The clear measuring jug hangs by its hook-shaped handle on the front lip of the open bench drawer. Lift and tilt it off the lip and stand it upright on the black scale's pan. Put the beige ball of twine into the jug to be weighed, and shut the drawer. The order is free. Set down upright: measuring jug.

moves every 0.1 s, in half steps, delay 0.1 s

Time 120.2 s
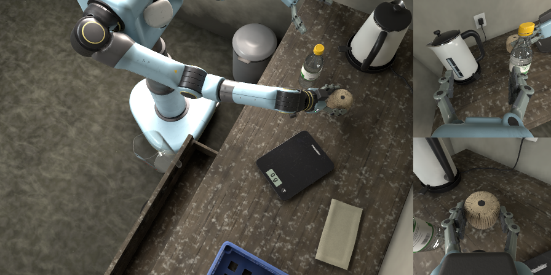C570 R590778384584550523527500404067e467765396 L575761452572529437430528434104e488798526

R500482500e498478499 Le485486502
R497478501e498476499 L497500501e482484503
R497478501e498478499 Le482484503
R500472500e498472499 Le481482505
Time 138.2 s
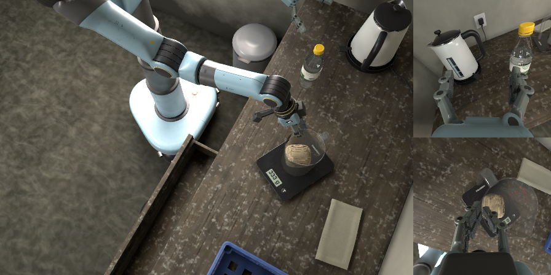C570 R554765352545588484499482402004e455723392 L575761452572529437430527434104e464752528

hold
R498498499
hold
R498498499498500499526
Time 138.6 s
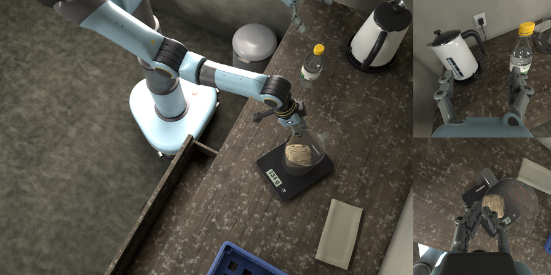C570 R555765351545588484499482402004e455723392 L575761452572529437430527434104e464752528

R500498500500500500500
hold
hold
hold
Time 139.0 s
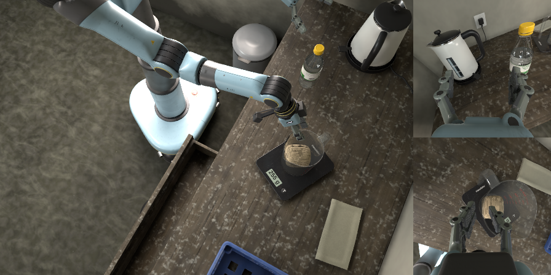C570 R555765351545588484499483402032e455723392 L575761452572529437430527434104e464752528

R495492501
R491480504
R485466505
R481450507
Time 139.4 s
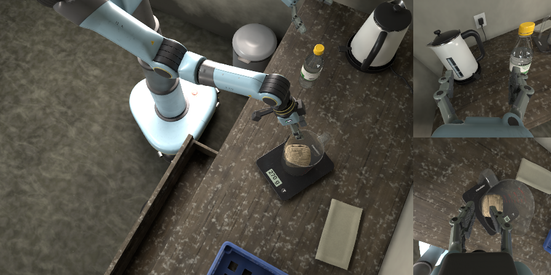C570 R553762352545588484499482402032e455724392 L575761452572529437430527434104e464752528

R477448507
R476456504497500501500
R471468501496498500500
R463476499496494500495
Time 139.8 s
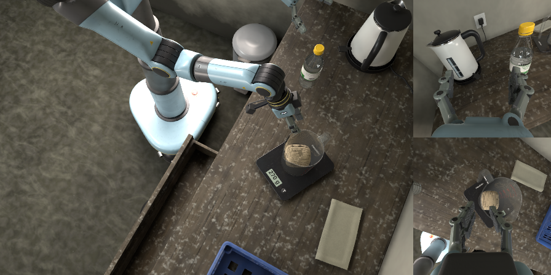C570 R548752353545587483499481402032e453726394 L575761452572529437430527434104e464752528

R447490491491492499500
R427504486488492497493
R413520482485492498500
R408530482483490501496
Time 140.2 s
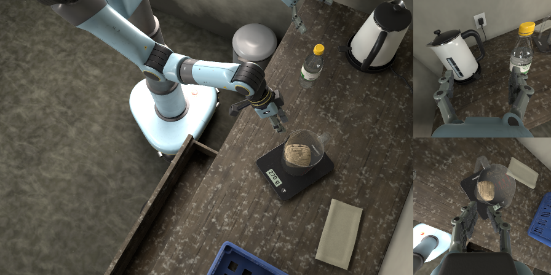C570 R535751351548585479504474404022e444735396 L575761452572529437430527434104e464752528

R405540482482490503500
R406544485482492503496
R405546487480494502500
R406546490479496504497
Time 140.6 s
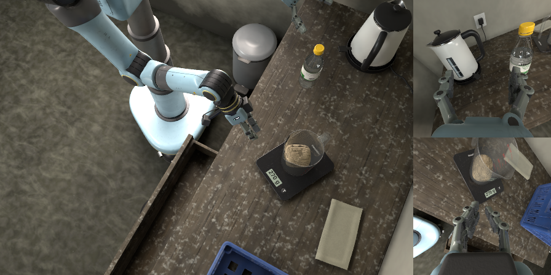C570 R515759347549582470510461409014e426746399 L575761452572529437430527434104e464752528

R405546494481496505500
R407546495481496505500
R406546497478496505500
R407546500478496505496
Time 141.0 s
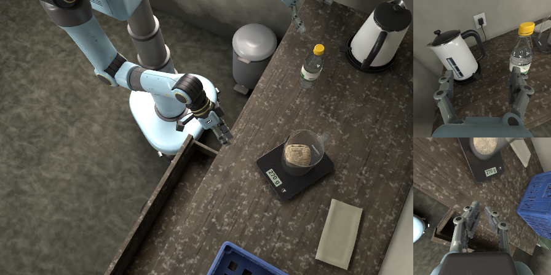C570 R494770346548578459514448416011e403753403 L575761452572529437430527434104e464752528

R407544500480496506500
R406542501480496506495
R405542503480496506500
R404540505481496507500
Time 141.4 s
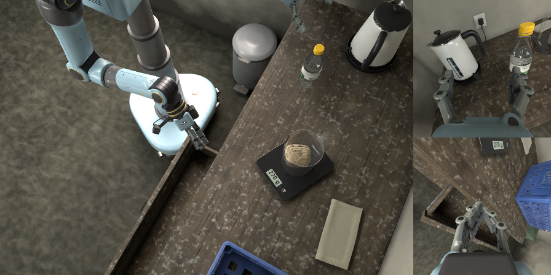C570 R474780346546573449519436426000e379753409 L575761452572529437430527434104e464752528

R404538505481494507500
R405536506481492507500
R404536508482490510500
R405536510484488511500
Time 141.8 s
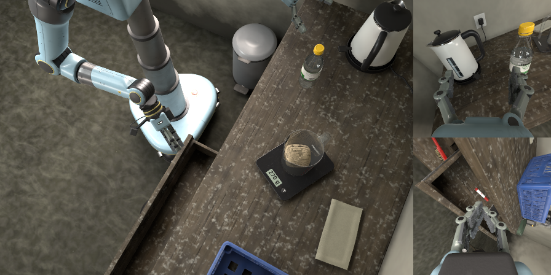C570 R453788347545567441526427437000e356746411 L574761452572529437430527434104e464752528

R412534510486488508500
R422532509489490507500
R440526506493492508500
R458518503495494504500
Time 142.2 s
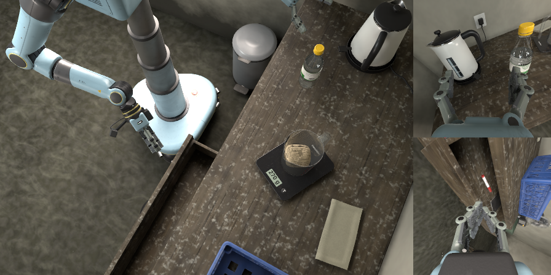C570 R435796349545564438536423446000e338735411 L574761452572529437430527434104e464752528

R476510502498498503500
hold
hold
hold
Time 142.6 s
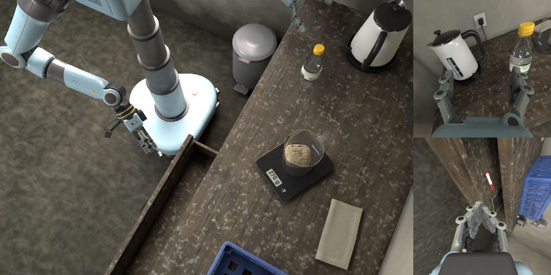C570 R431798349545564438538423448000e334731410 L574761452572529437430527434104e464752528

R500500500
L500498500
R500506500
R500514500e500514500 L500498500e503514502
R500522500e498524499 Le505526503
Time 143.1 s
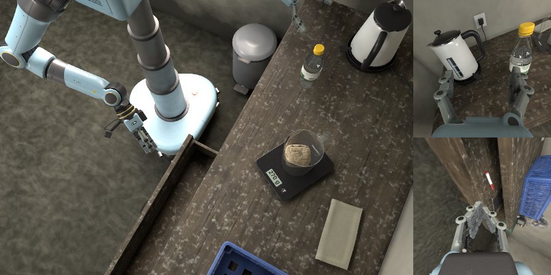C570 R431798349545564438538423448000e335732410 L575761452572529437430527434104e464752528

R499528502e497530498 Le507532504
R500532500e498532499 Le508532502
R500534500e500534500 Le511534502
R500534500e500534500 Le511534502
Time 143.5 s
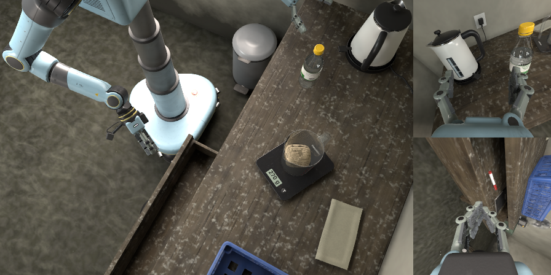C570 R431805349545564438538423448000e334738410 L574761452572529437430527434104e466759528

R500532500e498532499 Le509532501
R500526500e498526499 Le509526501
R500518500e500518500 L500500500
Re500508500
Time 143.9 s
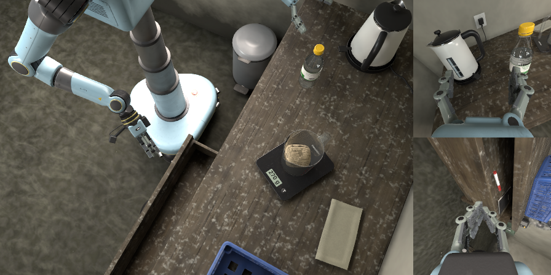C570 R431811349545564438538423448000e334745410 L574761452572529437430527434104e468765529

hold
hold
hold
R500514500
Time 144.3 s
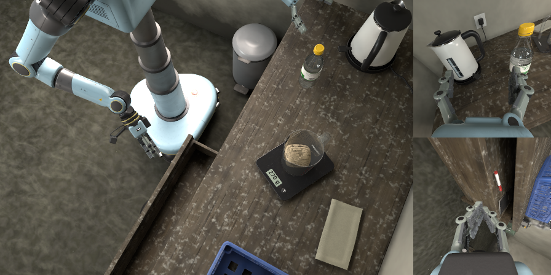C570 R431812349545564438538423448000e334746410 L575761452572529437430528434104e468766529

R500530500
R502550501500498500500
R503570499
R503586499
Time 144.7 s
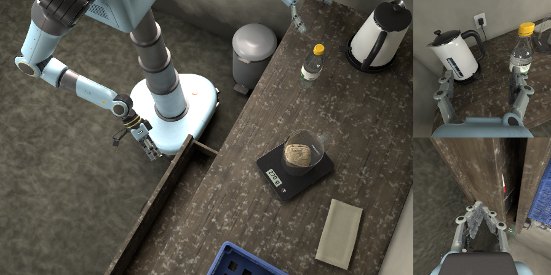C570 R431821348546564438538423449000e337749412 L574761452572529437430527434104e468766529

R504594498
R507584497
R512568496
R520544491
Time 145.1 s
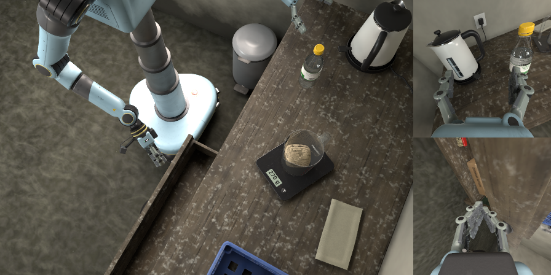C570 R433840347546564438538423449000e348756415 L575761452572529437430527434104e468766529

R525524485
R529512483
R532506482500500500500
R538504479498500499500
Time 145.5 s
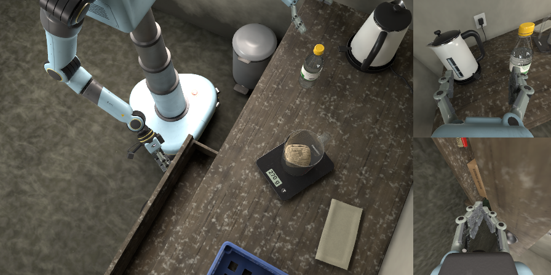C570 R439845344546564438538423449000e356761413 L575761452572529437430527434104e468766529

R545502476497500498500
R554500472495500497500
R567500466496498495500
R571500464494498494500 L501502498
